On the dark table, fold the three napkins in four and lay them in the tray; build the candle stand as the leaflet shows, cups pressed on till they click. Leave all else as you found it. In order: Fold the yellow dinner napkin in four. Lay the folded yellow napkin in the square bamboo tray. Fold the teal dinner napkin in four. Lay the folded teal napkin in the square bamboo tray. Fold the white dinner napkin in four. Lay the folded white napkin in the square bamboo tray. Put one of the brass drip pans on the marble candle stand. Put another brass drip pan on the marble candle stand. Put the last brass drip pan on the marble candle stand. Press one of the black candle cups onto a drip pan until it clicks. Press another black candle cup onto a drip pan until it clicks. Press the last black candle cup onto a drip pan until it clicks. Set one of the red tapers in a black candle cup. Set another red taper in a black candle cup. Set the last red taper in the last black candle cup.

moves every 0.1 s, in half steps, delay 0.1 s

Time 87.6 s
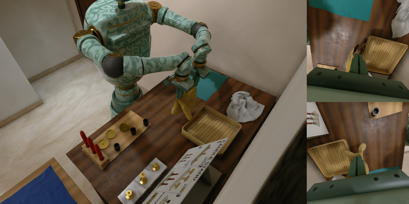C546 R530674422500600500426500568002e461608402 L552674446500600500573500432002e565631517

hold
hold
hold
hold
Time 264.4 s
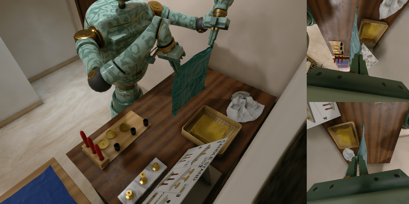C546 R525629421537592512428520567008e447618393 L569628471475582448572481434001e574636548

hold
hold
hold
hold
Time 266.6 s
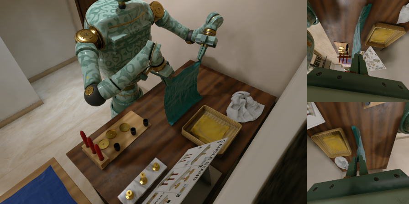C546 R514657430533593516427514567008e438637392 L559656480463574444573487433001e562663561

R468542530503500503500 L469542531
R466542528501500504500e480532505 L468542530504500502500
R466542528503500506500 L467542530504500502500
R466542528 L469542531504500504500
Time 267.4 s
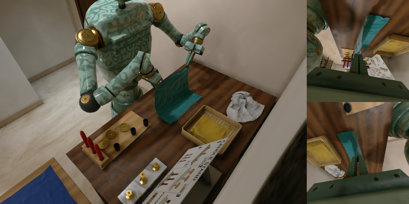C546 R501675442529594520427508568008e429649394 L545674493460575447574493433001e546676574

R472538526503500503500 L472536528504502502500
R478528520 L478528520504502502500
R484516512500500503500 L487518512
R491508505 L495508507
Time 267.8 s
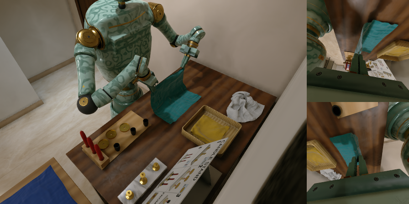C546 R496682447528594522427506568008e424655396 L540681498458575449574495432001e538680580

hold
hold
hold
hold
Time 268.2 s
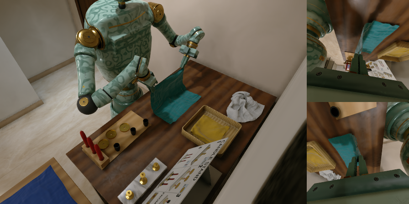C546 R495683448527594521427505568008e424655397 L540682498458575449573495432001e536680581

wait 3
R503504494 L503504497501500501500
R508510490501500501500 L509510492
R513520485503500503500 L519518485501500501500e500508479
R521528481503500503500 L526524481504500502500e501510472
R524532478503500503500 L528530477506498503500
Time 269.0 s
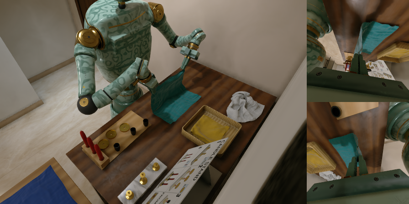C546 R497685446526594522427504568008e424656397 L542684496457575449573496432001e536681578

R524534476504500504500 L528532477506498503500
R524534476504500504500e505522514 L528532477503500503500
R524534476503500503500 L528534477503500503500
R524534476503500503500 L528536477504500502500
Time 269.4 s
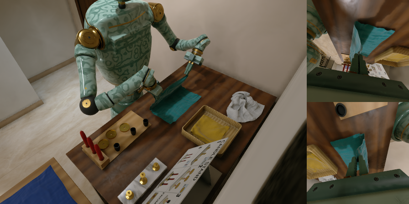C546 R502693441523594525426499568008e425660400 L547691491455575451574501432001e537683572

R524534476503500503500 L528536477504500502500
R524534476503500503500 L528536477506500503500
R524534476503502503500 L527536476e500508459
R524534476503502503500 L528534477504498502500e499508457
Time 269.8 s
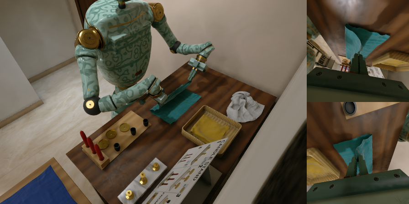C546 R507700436520594528426496567008e427664403 L553699486452575454573505432001e537684564

R524536476503500503500 L528534477504498502500
R527536476503500503500 L528534477504500502500
R524534476503500503500 L526536479504500502500
R524534476503500503500 L526536479506500503500
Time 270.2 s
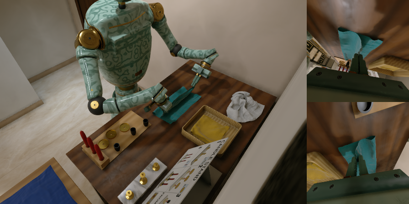C546 R513708431518594530427492568008e432666405 L559707481451575455573508432001e538685556

R524534476503500503500 L528534477506498503500
R524534476503500503500 L529534476506498503500
R524534476504500504500 L527534476503500503500e508488449
R524532476 L526532479503500503500e506486451
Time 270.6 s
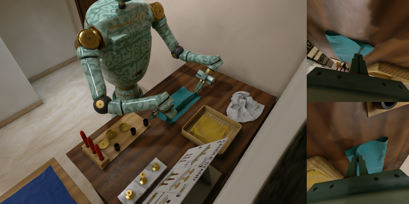C546 R518716426515593533427488567008e437668408 L564715476448574458573513433001e539684547

R522530477500502503500 L525530480504500502500
R516524482 L518522484
R512514489500500500500 L513514491
R505506493 L507506496
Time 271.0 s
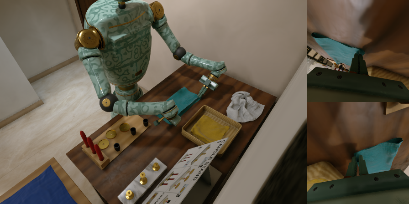C546 R523722422513593534427485567008e443668411 L569722471446574459572516433001e541681538

hold
hold
hold
R497498500500500500512 L503502500501500499515
R497498503500500500520 L503502500501500499523
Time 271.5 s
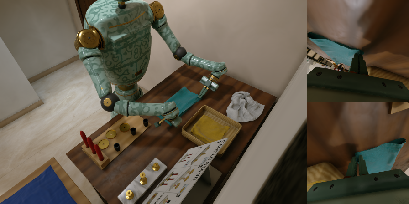C546 R524723421513593535427485567008e444668412 L570722471446574459573515433001e542680537

R499496501 L504500499
R499490501 L504490499499500499503
R497480497496498498500 L505478506502496496500
R496468493490492498505 L506468513506492495504
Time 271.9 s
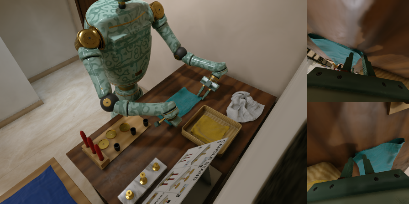C546 R523722421513593535427485567028e444668411 L571722470447574459573515433027e542680537

R496454490486484497500 L506458516510486493500
R496446490483478496500 L503452519517480492500
R495444491482472495500 L493452520522476491500
R495448491483468494503 L486456523523472493504
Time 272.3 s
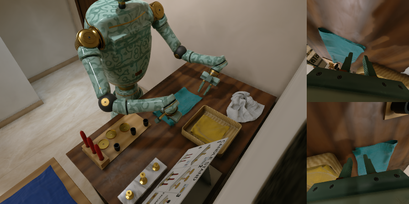C546 R522713419512596527420493560033e443664408 L572713474455580460580516442031e543681543

R496454493485466495500 L480464526523472493500
R496462493486468497500 L477470529523474493500e511496539
R497470494485468495500 L475478531524474494500e511494539
R497480497486470497500 L473484530522474494500e512490537
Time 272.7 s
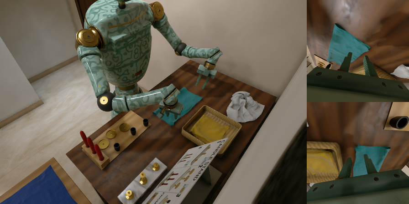C546 R521703417510598517408503539036e444659404 L568705479469589467591519463035e545680552

R499488499490478498500 L479492525517480495500e509492530
R500494500493488498500 L485498519511488498503
R499498499496494498500
hold
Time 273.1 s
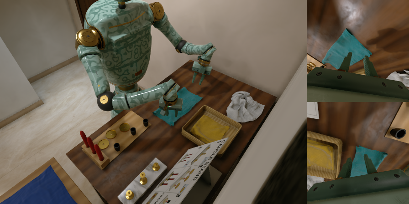C546 R521700417510599511403507523036e444658403 L563703485477594475596518480038e547679559

R500500500
hold
hold
hold
R499498501500496500500 L493498504501496499500
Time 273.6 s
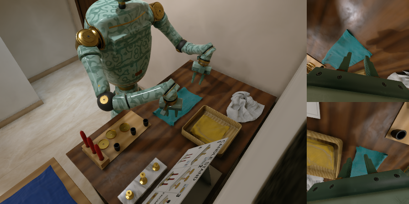C546 R521700417510599510403508522036e444658403 L563703485476594475596519480038e547679559

R499500501499490501500 L488498508503490497500
R500500503496480501500 L480498513506480497500
R503500506494472500500e511506509 L471498516509472498500
R505500509494468500500 L464498514510470496500
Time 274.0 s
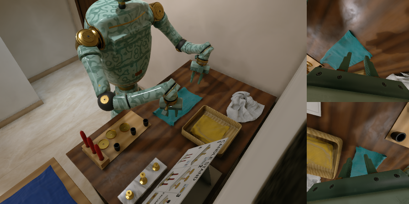C546 R521701417509599510401507514036e445657404 L561703486480595475598518489038e547679562

R509502513496466501500 L461500511512470495500
R512502516494464503500 L459500505513468496500e501498504
R515502519493466501500 L459500500512466495500
R516504521494466500500 L459500494510468496500
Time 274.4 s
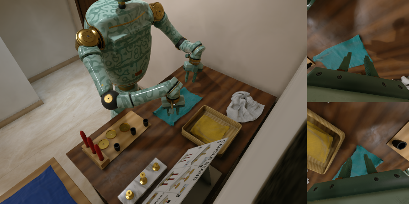C546 R523701419505600508401506488036e449658406 L552703489488597480598515514038e547678565

R516506523494466500500 L459500491512468495500
R517506525493466501500 L461498487512468495500
R520506528493466501500 L461498481510468496500
R521506532496468501500 L460500474509468498500
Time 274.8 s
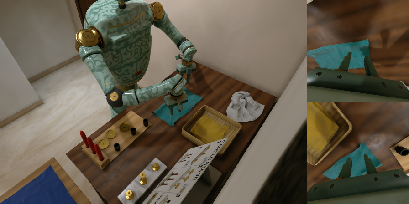C546 R527702424503600504407504462036e455658410 L544703487496599486592509538038e550676561

R524508538497470500500 L459504467509470498500
R533516551497472500500 L452512457506472497500e508492438
R540524564497472500500 L446520449503472497500e493500433
R541528568500472500500 L444528448504472499500e476512432
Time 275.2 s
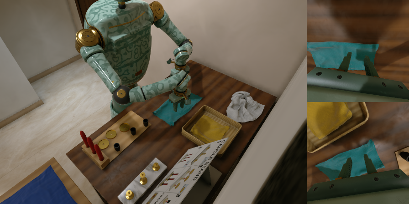C546 R533705433501600501419502442036e462659416 L534705479501600492581503558038e553674550

R537534564500476500500 L448534452504474499500e463520439
R529544549499482499500 L459544461503480497500
R521548535499490499500 L473548473501490499500
R512540522499496499500 L482542486500496500500
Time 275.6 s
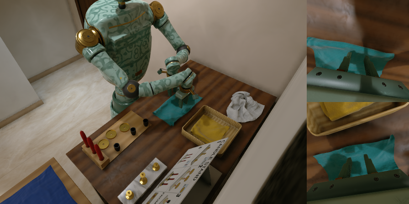C546 R541712446500600501431501428036e470661428 L524713469504600496569500572038e546677537

R505528512 L492530494
R501514504 L496516498
R500506500
hold
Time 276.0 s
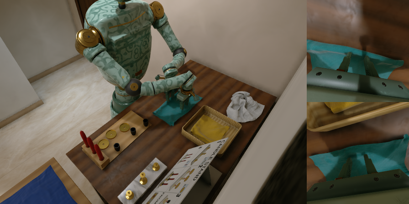C546 R543719449501600500432501426036e472663432 L521720467504600497568500574038e541681536

hold
R503512500 L497512497
R507526499 L496526496
R506530500 L497530497
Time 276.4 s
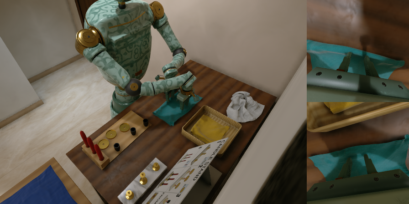C546 R543720449501600500432501427036e472663433 L521721467504600496568500574038e541681536

R501524501 L500524500
L500514500
R499508499501500499497 L499508501500500500495
hold
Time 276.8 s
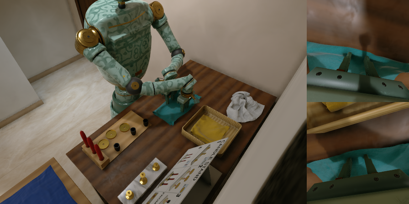C546 R544724449501600500432500427036e473663435 L521725466504600496568500574038e539682537

hold
R500508500501500501500
R500508500501500501495 L501508501501500499496
hold
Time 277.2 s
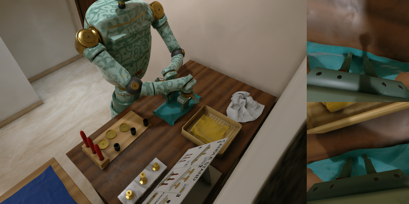C546 R544724448501600500432500427033e473663435 L521725466504600495568501574033e539682537

R499508501501500499496 L503508503501500499495
hold
R499508501503500500495 L503508503501500499495
hold
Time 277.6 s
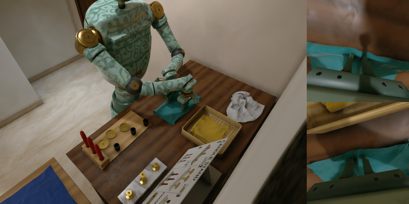C546 R544724448501600499432500427025e473663435 L521725466504600495568501573025e539682537

R500508500503500500495 L503508503501500499496
hold
R500508500501500499496 L501508504500500500495
hold
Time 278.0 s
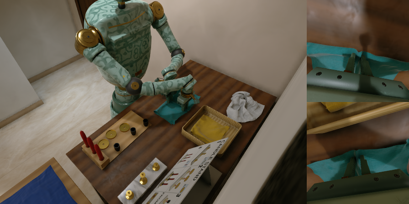C546 R544724448501600500432501426016e473663435 L521725466504600495568501573017e539682537

R499508501501500501497 L501508504503500500496
hold
R500508500501500499497
R499508501501500499500
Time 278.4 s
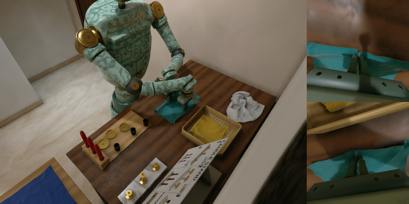C546 R544724448501600500432500426009e473663435 L521725466504600495568501573007e539682537

R499508501501500501506
R500508500501500501500
hold
hold
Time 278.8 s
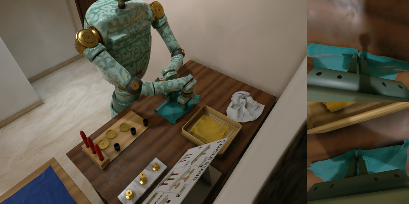C546 R544724449501600500432501426008e473663435 L521725466504600495568501573007e539682537

R499508499500500500495 L503508503503500500495
hold
hold
L501508501500498500500
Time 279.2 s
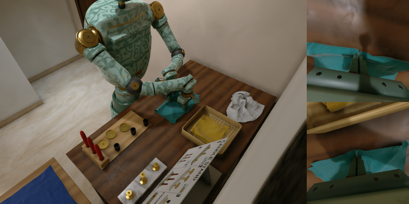C546 R544724448501600500432501426002e473663435 L521725466504600496568500573002e539682537

hold
hold
R499498499 L501498501
R499486499 L501488501
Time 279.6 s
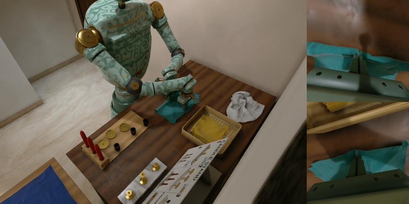C546 R544724449501600500432501426002e473663435 L521724466504600496568501574002e539682537

R499468499 L500470500
R499456501 L497458500e509490489
R499456501 L497454500
R500460500 L500460500
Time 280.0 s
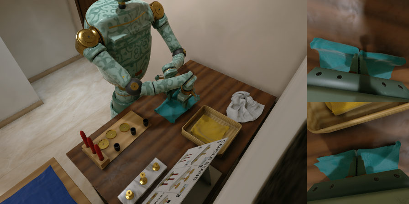C546 R544718448501600500432501426002e472662433 L521718466504600496567500574002e540681536

R500476500 L500476500
R500492500 L500492500
hold
hold
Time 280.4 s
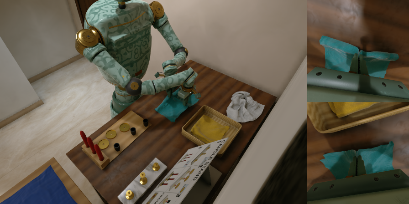C546 R544713448501600500432501427002e473661431 L521714466504600496568500574002e543678534

hold
R499488501 L500488500497500497500
R499474501 L500474500496500496500e522482494
R500464500 L500464500497500497500e536466486
R500458500 L499458499e538460482
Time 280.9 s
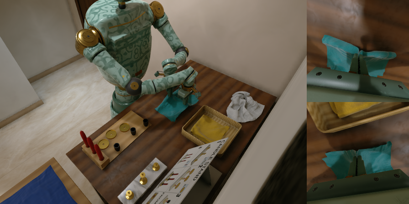C546 R544711448501600500432501427002e473660431 L521711466506600494568500574002e545677533

R500460500 L501460499500500500500e536458483
R500466500 L500466500e535458485
R499482501 L500480500e522472491
R500494503
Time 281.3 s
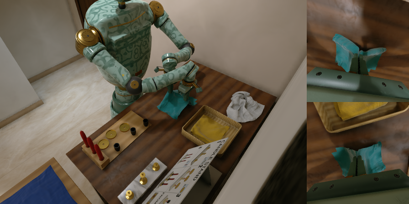C546 R544703448501600500432501427002e474657428 L521703466507600494568500574002e553668529

hold
L499500501
hold
hold
R499492499 L500490500
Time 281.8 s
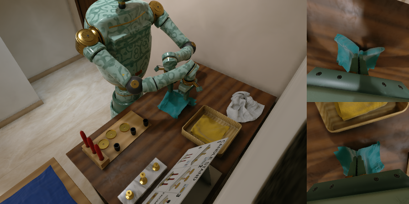C546 R544702449501600500432501427002e474656429 L521702466506600494568500574002e554666529

R497480497499502501500 L501480501500502500500
R497460494500506500500 L503460500499506499500
R497442494501508499500 L504442499500508497500e538436476
R498430489501512499500 L506430497503512497500
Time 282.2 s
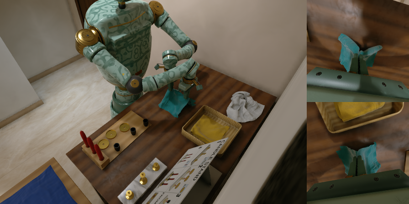C546 R544697448501600500431500428002e475654427 L522698466507600493569500572002e557663528

R496428484503518497500 L510426496503518497500
R497432479504524496500 L516432494504526496500
R496442474506530495500 L519442491505530493500
R497452473505534493500e486480472 L522452488506532492500e513446485
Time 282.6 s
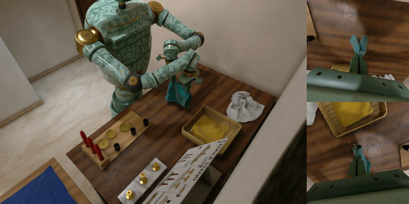C546 R543683445503600502422504438002e475646420 L524683465509599494578497562002e564647523

R496460471506534492500 L525460488506534492500e510454488
R497468473506534492500 L525468488505534490500e507464493
R497472473503534492500 L526472487505534490500e506468495
R497476473503534492500 L526474484503534489500e504474496
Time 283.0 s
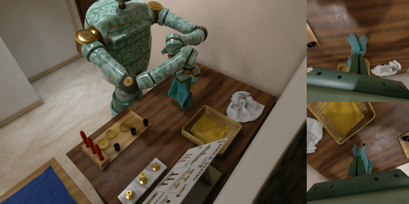C546 R543674438511599504409511460002e471642414 L529674463514599495591489540002e566637520

R497480473503534492500 L528478483502534490500e503482497
R498480474502532490500 L529480482502534490500e503484497
R497482476501532489500 L531482480501532489500e504484499
R498484477501534489500 L529486479501532489500e503486500
